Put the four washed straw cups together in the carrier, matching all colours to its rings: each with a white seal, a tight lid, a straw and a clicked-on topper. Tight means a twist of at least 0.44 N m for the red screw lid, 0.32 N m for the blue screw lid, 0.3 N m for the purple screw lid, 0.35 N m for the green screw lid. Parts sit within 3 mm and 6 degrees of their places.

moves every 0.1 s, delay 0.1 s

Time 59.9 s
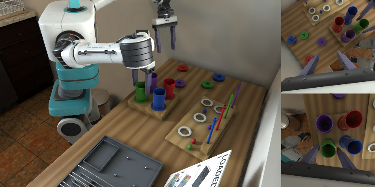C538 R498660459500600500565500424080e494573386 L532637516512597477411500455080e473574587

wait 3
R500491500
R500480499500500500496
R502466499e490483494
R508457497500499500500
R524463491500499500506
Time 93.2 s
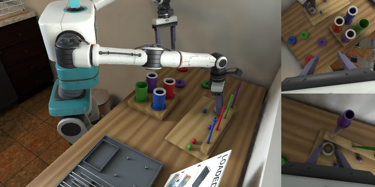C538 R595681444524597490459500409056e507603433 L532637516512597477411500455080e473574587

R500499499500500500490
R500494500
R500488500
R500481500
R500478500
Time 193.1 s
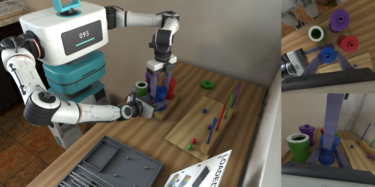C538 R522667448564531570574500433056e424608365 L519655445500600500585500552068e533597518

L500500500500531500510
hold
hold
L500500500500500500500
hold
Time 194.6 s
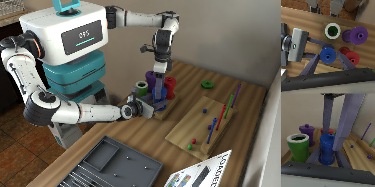C538 R522667448564531571574500433056e424608365 L519655445500600500515500599078e533597518

L500500500500446500500
L500500500500446500500
L500500500500447500500
L500500500500447500500
L500500500499447500500
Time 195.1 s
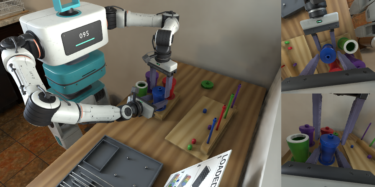C538 R522667448564531571574500433056e424608365 L519655445500600500424500565078e533597518

L500500500499446500500e500497501
L500500500500446500500
L500500500500447500500
L499500500500447500500
L500500500500446500500
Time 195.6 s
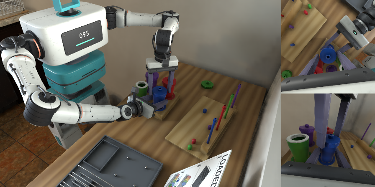C538 R522667448564531571574500433056e424608365 L519655445500600500404500471078e534597518

L500500500500446500500
L500500500500447500500
L500500500500447500500
L500500500500447500500e500496499
L500500500500450500500
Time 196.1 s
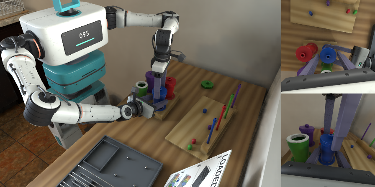C538 R522667448564531571574500433056e424608365 L519655445500600500474500403078e533597518

L500500500500469500500
L500500500500489500500
hold
L500500500500500500460
L500500500500500500460
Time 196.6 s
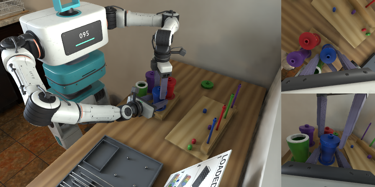C538 R522667448564531571574500433056e424608365 L519655445500600500522500403078e534596518

L500500500500500500460
hold
hold
L500500500500500500490
L500500500500500500490
L500500500500500500490
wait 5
L500500500500522500500
L500500500500544500500
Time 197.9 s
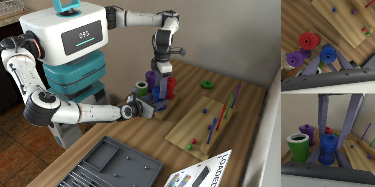C538 R522667448564531571574500433056e424608365 L519655445500600500522500403067e534596518

L500500500500552500500
L500500500500552500500
L500500500500552500500
L500500500500552500500
L500500500500552500500
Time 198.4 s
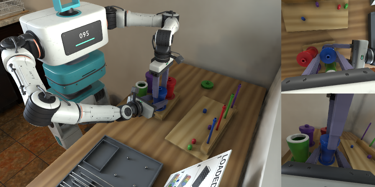C538 R522667448564531571574500433056e424608365 L519655445500600500437500423067e534597518

L500500500500552500500
L500500500500552500500
L500500500500552500500
L500500500500552500500e500497499
L500500500500552500500
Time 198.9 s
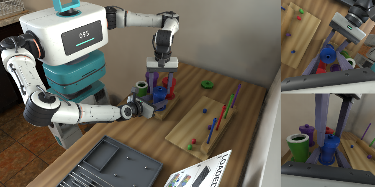C538 R522667448564531571574500433056e424608365 L519655445500600500400500510067e533598518

L500500500500552500500
L500500500500552500500
L500500500500552500500
L500500500500552500500
L500500500500552500500
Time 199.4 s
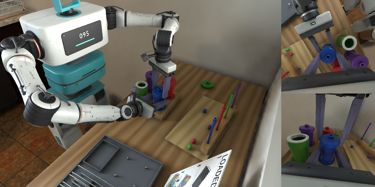C538 R522667448564531570574500433056e424608365 L519655445499600500453499588067e533597518

L500500500500550500500
L500500500499541500500
L500500500499532500500
L500500500500525500500e500495499
L500500500500520500500
